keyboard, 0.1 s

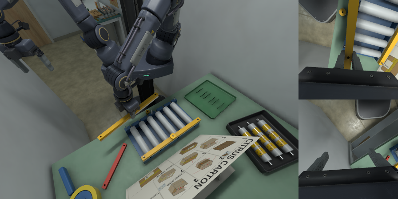R -523 325 473, 0 100 0, 100 0 -1, 110. L -132 509 331, 0 100 -1, 68 0 -74, 18. Base. Camera 1454, -7 78 63, 100 9 0

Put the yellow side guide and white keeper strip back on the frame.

L> d15 f2 w11 e2 x18
